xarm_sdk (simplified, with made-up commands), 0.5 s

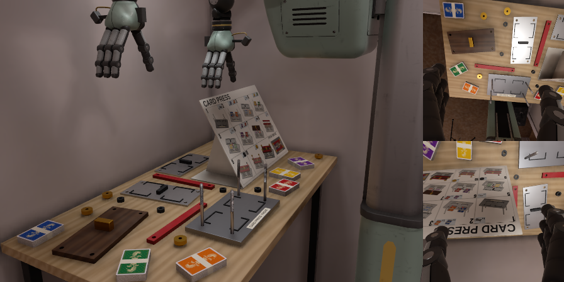R 400 -229 1124, 0 -1 -100, 1 100 -1, 126, tips 0 -75 145, 23 74 147, 0 74 147, -23 74 147. L 469 114 1185, 0 0 -100, 0 -100 0, 126, tips 0 76 145, 23 -74 147, 0 -74 147, -23 -74 147. Base. Camera -125 799 1250, 47 -84 -27, -88 -48 -2
right.set_servo_cartesian([399.9, -228.7, 1123.5, -179.6, 0.0, 179.5])
right.set_gripper_position(850)
right.move_thumb(0.0, -75.3, 145.1)
right.move_index(23.0, 73.7, 146.7)
right.move_middle(0.0, 73.7, 146.7)
right.move_ring(-23.0, 73.7, 146.7)
left.set_servo_cartesian([469.3, 114.1, 1185.0, 179.9, -0.1, 0.0])
left.set_gripper_position(850)
left.move_thumb(0.0, 75.7, 144.9)
left.move_index(23.0, -74.0, 146.6)
left.move_middle(0.0, -74.0, 146.6)
left.move_ring(-23.0, -74.0, 146.6)
base.move(0.0, 0.0, 0.0)

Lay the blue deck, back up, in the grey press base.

right.set_servo_cartesian([403.1, -231.9, 1121.6, -179.8, -0.1, 179.4])
right.move_ring(-23.0, 73.6, 146.8)
left.set_servo_cartesian([472.4, 110.7, 1183.7, 180.0, 0.1, 0.0])
base.move(0.6, -0.7, 0.0)
